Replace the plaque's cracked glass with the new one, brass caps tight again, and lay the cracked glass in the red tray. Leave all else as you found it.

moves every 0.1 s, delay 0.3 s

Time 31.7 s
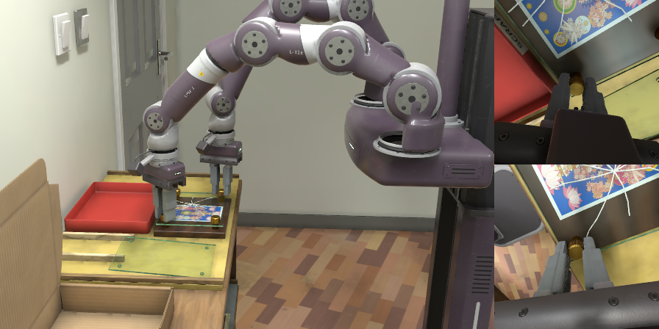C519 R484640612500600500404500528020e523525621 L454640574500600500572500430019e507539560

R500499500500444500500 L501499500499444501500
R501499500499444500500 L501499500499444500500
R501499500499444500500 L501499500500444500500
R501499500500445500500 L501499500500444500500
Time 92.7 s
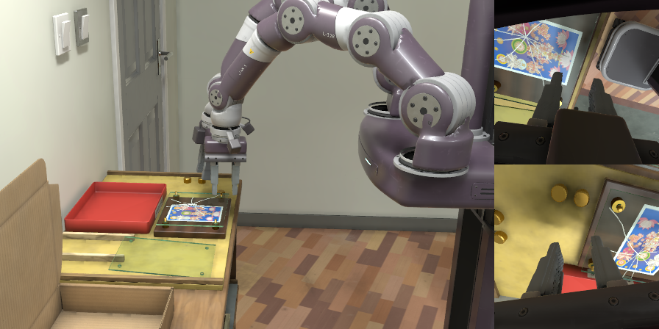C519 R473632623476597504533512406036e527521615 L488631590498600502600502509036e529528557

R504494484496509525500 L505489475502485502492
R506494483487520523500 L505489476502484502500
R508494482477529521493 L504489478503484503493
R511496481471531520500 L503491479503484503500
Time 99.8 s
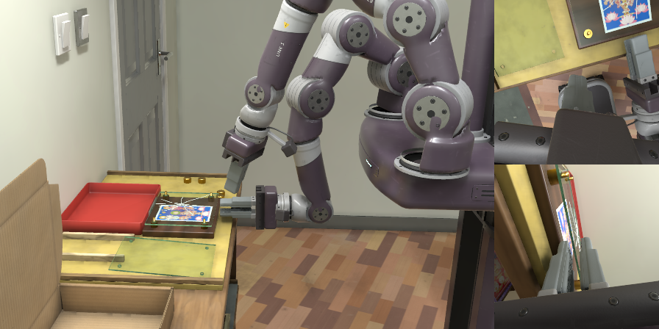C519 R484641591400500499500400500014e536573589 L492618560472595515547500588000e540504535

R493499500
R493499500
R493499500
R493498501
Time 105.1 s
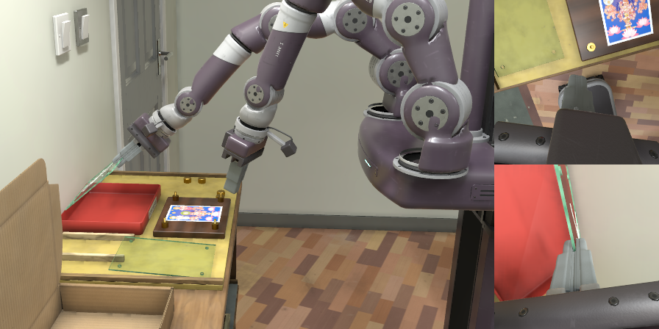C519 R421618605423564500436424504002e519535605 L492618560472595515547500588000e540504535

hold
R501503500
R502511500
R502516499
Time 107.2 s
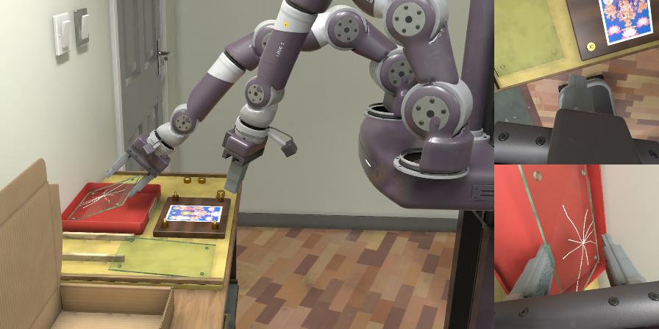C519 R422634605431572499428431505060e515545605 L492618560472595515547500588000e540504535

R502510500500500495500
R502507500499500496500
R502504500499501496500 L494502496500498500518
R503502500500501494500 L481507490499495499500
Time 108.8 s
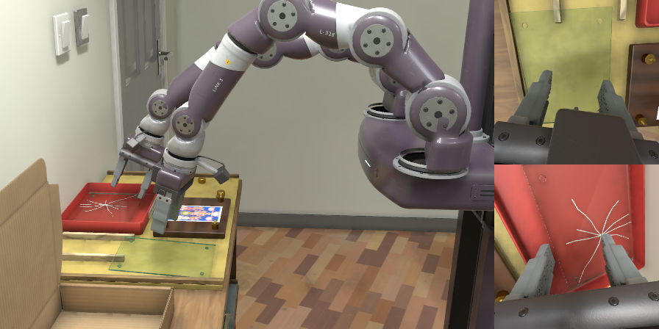C519 R427634604460592499409461511060e511546605 L456631542474596507526500596060e517524527

hold
hold
hold
hold
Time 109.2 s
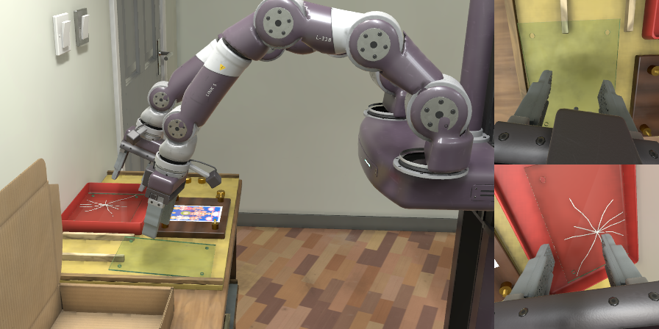C519 R428631605461592499409461511060e512544605 L454632541473596507525500597060e516526526

hold
R507497497500500503500 L501514500
R513495494501499505500 L501529500
R517493491501498506500 L501531499
R519492490500497506500 L501524499
R522492490500497507500 L502517500
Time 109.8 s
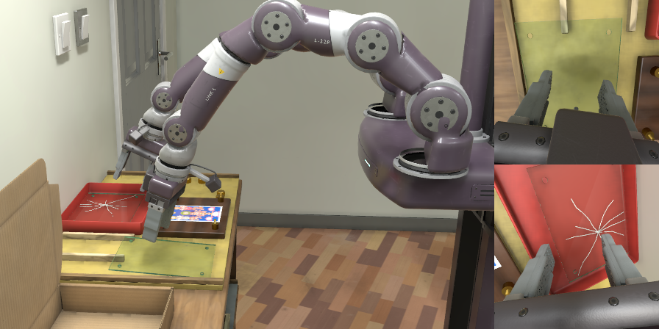C519 R430631604458591499410459511060e512542605 L454636541474596507525500597060e515527527

R524493489500498507493 L502510500
R524493489500498507500 L507504500500500500500
R523494488499497508494 L512504500500500499500
R524496488499497508500 L513504500
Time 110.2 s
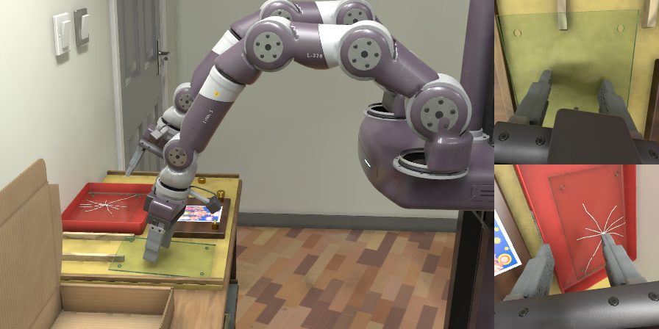C519 R438628600449586498414449507060e518533603 L453646541473596507525500597060e512536527

R525497488500498508493 L512504500500500498500
R525497488500497509500 L511504500
R524497488500494509493 L510504500501500498500
R525498488502489507500 L508507500
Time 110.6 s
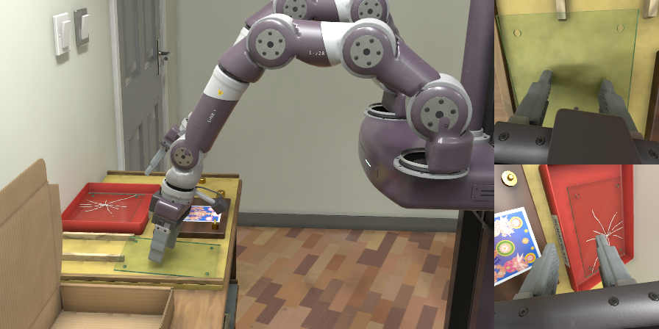C519 R448626595439579495421439505040e525526602 L456646541473596506525501597060e513535528

R525498488503485506500 L504505501
R525499488503484505500 L510503501500500499500
R526500488502483505494 L518504501
R526500488501483506500 L523504500499500498500
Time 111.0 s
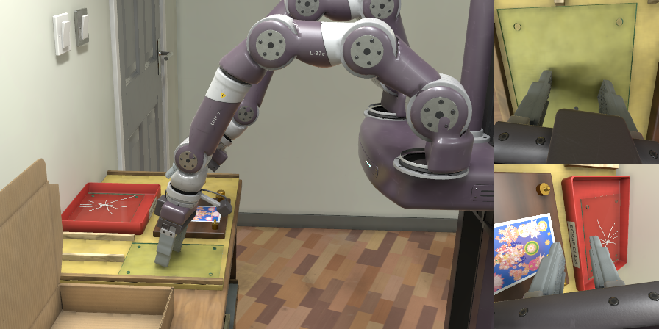C519 R458625590431571489429430494033e531523600 L459648541475597507526500597060e513535528

R526500487500484506493 L526504499499500497500
R526500487499484505500 L527504499499500497500
R526499487498484505500 L527503500499500497500
R527499487496485505500 L527503500499500497500
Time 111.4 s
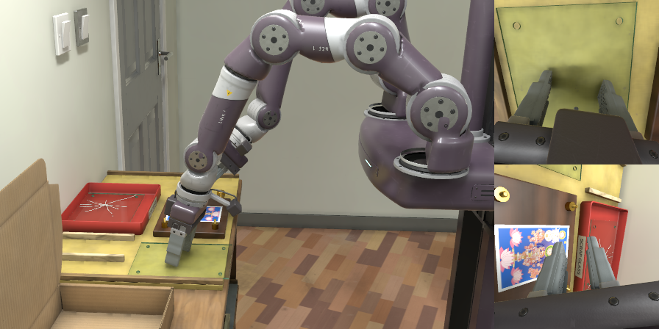C519 R470625585429566474439425476020e534522602 L465648542476597506525500597060e514533529

R527499487495487505500 L525503500499500497500
R527499487494487505500 L524503500499500497500
R527499487492488505500 L522503499499500497500
R526501487490489505500 L515503499
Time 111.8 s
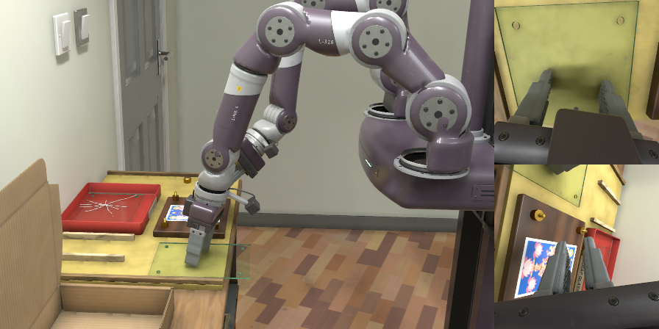C519 R479625580432560458450420467020e536523605 L474648542478597506525500597060e517530530

R526504487490490505500
R523508486489490505500
R520512486488491505500
R516515488487492505500
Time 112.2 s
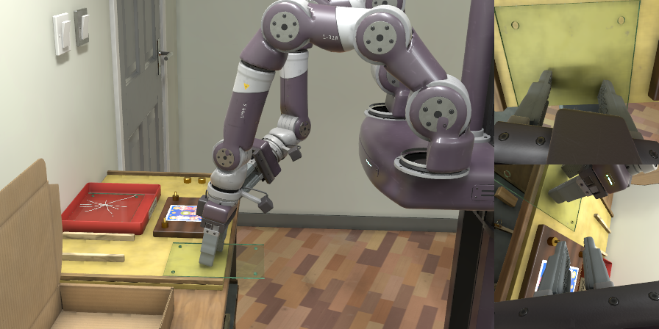C519 R492626574438548439463412469020e535528609 L482648542481598505525500597060e519528531

R513518490487492507500
R508520492488493509500
R505521493488493511500
R503521494489493513500
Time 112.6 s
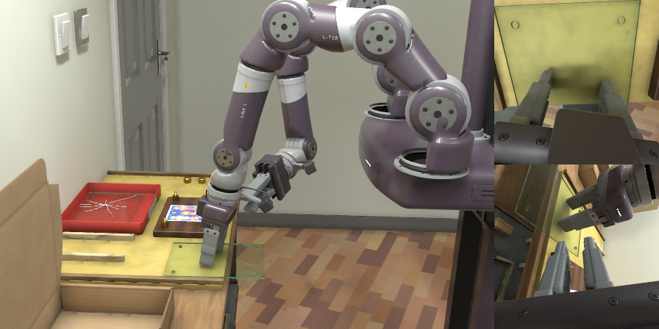C519 R500632569444531424473406481020e531542614 L482648542481598505525500597060e519528531

R503521494490493513500
R502519495494495510500
R502518496498498506500e518528495 Le498503500
R501515497500499503500
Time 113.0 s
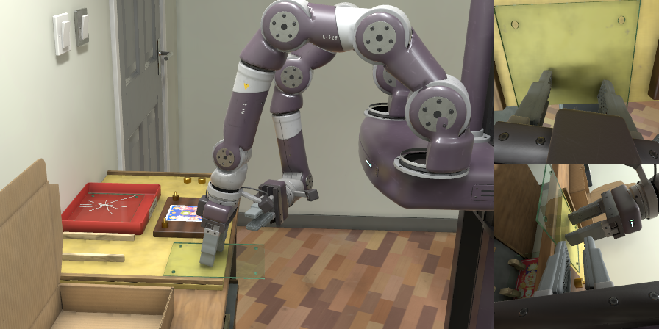C519 R502641566450508414491400496020e529565617 L482648542481598505525500597060e519528531

R501510498
R500506499
hold
hold
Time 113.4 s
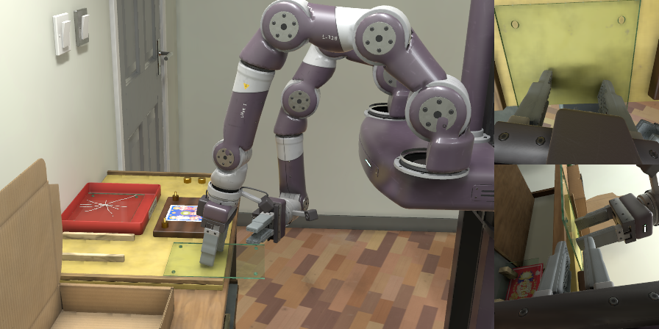C519 R503648564453500412500400501020e533580616 L482648542481598505525500597060e519528531

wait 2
R500499499
hold
R499499500
hold
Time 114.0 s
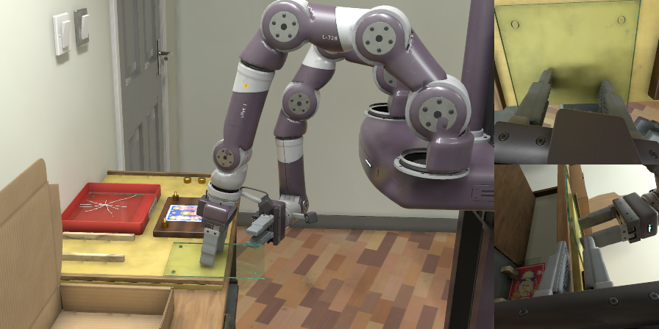C519 R503649564453500412500400500020e533581616 L482648542481598505525500597060e519528531

hold
hold
R497500494
R494501488
R493501486
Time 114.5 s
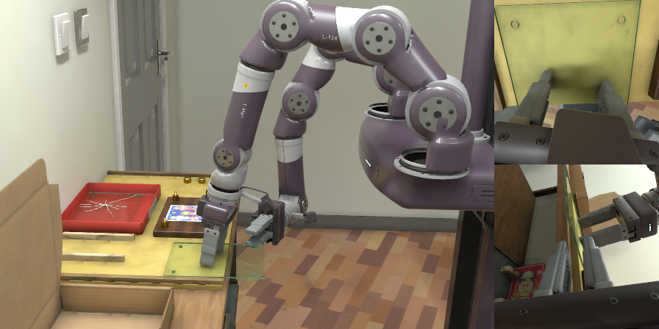C519 R502649564453500412500400500020e533581615 L482648542481598505525500597060e519528531

R493500486
R493500486
R494500488
R495499490
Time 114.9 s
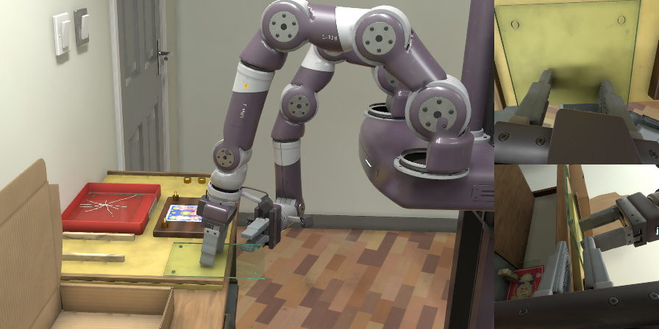C519 R499650560453500412500400500020e532581612 L482648542481598505525500597060e519528531

R496499492
R498499495
hold
hold
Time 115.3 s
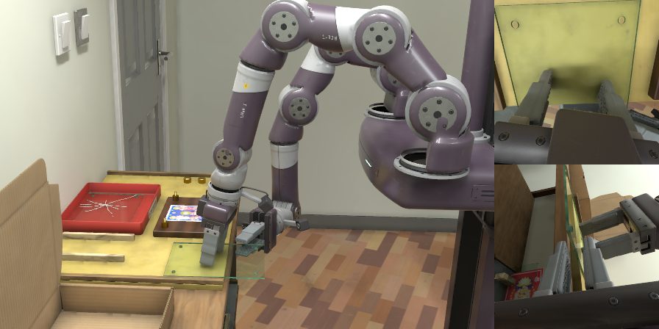C519 R497650554453500412500400500020e531582607 L482648542481598505525500597060e519528531

R501500500500499500480
hold
hold
hold
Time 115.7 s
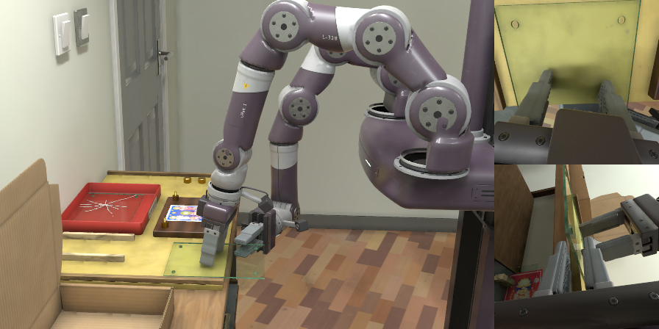C519 R496650554453500412500400500018e531582605 L482648542481598505525500597060e519528531

L502502499
L502497499
R500499500 L502489499
R500496500 L500474500501501502500
R499493500 L500461501501500504494
R499490500 L500453502501499504500
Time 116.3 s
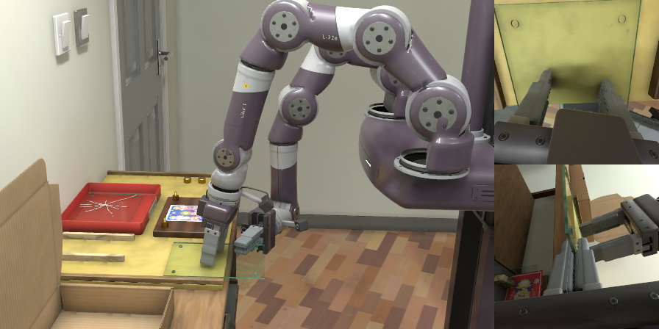C519 R496650554454500411500400500006e531582606 L482648542482598505525500597060e519528531

R499488500500501501500 L500451506501498503482
R498488500500503501500 L500455518501499501500
R497487500499505501500 L500462530500500498482
R497487501499508501500 L501476541500502495500
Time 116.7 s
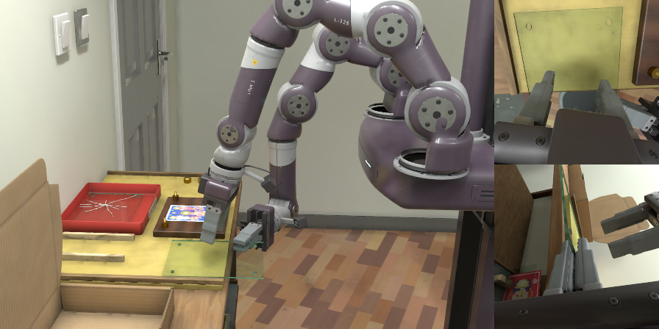C519 R496647554454500411500400500006e530579606 L482633542477597506525500597054e526516529

R496488502499512501500 L502487548499503494482
R495488503499514500500 L502495550499502493500
R495487503499514500500 L502498551499502493500
R495488503500515501500 L502500550499502494500
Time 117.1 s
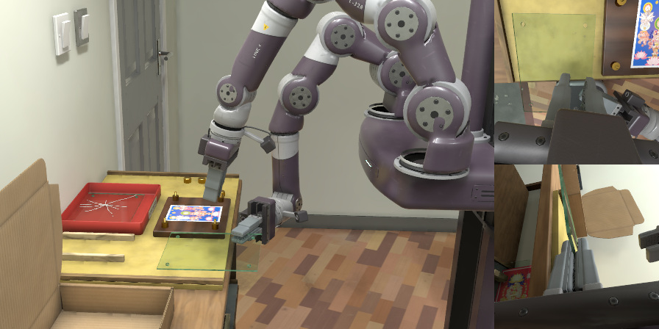C519 R494643554447500415500400500006e531574604 L482618554479598507525499597018e533507533

R494489504500516501500 L502500550499502494500
R493490506499516501500 L502500543499500495500
R492491507499516502500 L502500534499499496500
R491492508500516502500 L502499519
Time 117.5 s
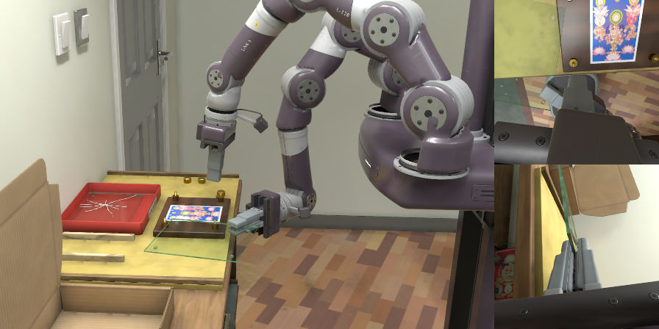C519 R492638555429501430499400500006e533569596 L482617576489599505528498596000e532513545

R490493509500517501500
R490495510500518501500 L501499500
R490496510500518501500
R491496511500518501500
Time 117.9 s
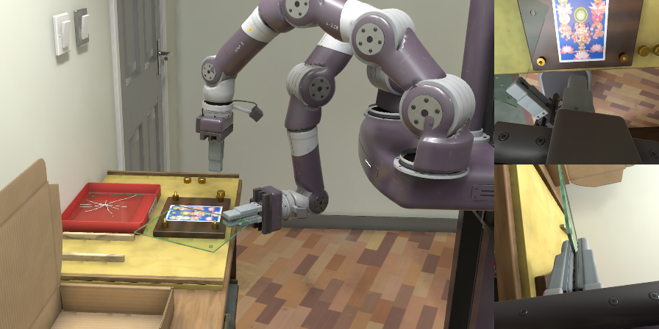C519 R488635558415500447500400500006e536566587 L483617590496600503527499596000e530520553

R492496511499517501500
R492496513500518501500
R494497514500518501500
R497498514500517501500
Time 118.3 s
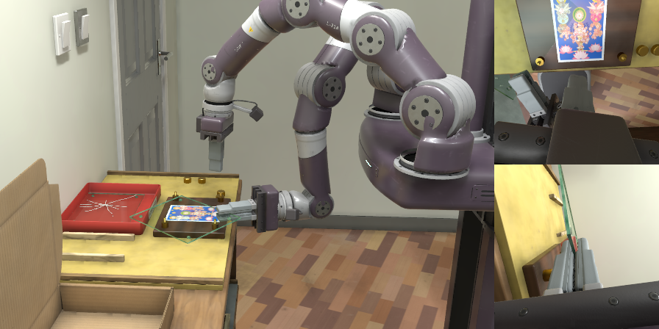C519 R484633564403500475500400500006e540565578 L483617590496600503527498596000e530520553

R500499514500517501500
R502499514500517501500 L501499500
R503500514500516501500
R503504512500515501500
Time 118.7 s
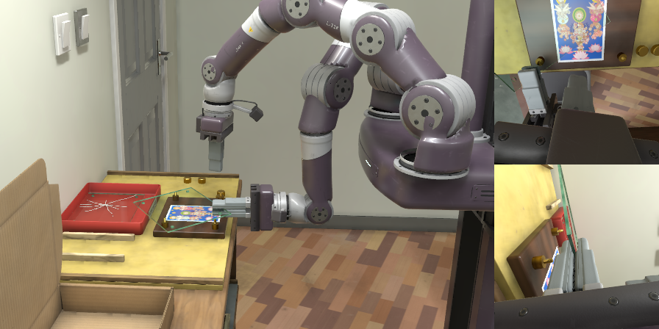C519 R481632570400500502500400500006e543564571 L483617590495600503527498596000e530520553

R503506509500515501500
R503506507500514501500
R502504504500513501500
R502503502500510501500
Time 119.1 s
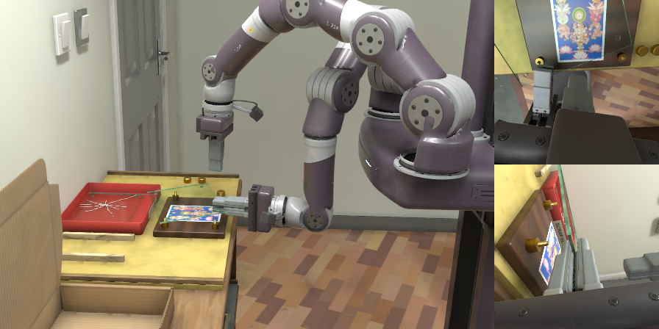C519 R482633576404500527500400501006e545565566 L483617590495600503527498596000e530520553

R502503501500507501500
hold
hold
R501498500501500500500
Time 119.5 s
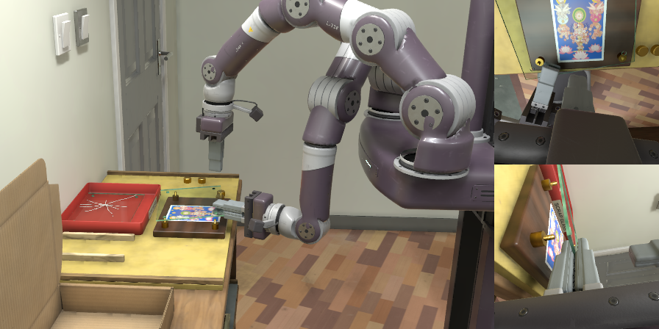C519 R482636578410500544500400501006e546569563 L483617590495600503527498596000e530520553

hold
R501499500501500501500
hold
hold
